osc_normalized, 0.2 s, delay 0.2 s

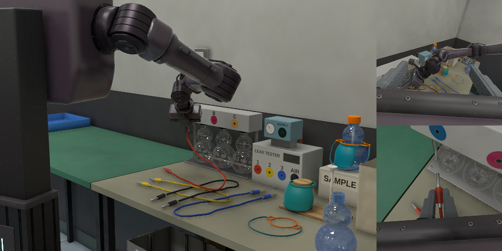R 667 -69 165, 62 19 -76, 30 -96 0, 12. L 493 159 478, 15 -99 -7, -98 -16 13, 110. Base. Camera -958 -907 522, 87 45 -18, 46 -89 0

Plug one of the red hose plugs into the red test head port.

[-0.058, -0.061, 0.094, -0.002, 0.003, -0.220, 1.00, 0.000, 0.000, 0.000, 0.000, 0.000, 0.000, -1.00, 0.000, 0.000, 0.000]
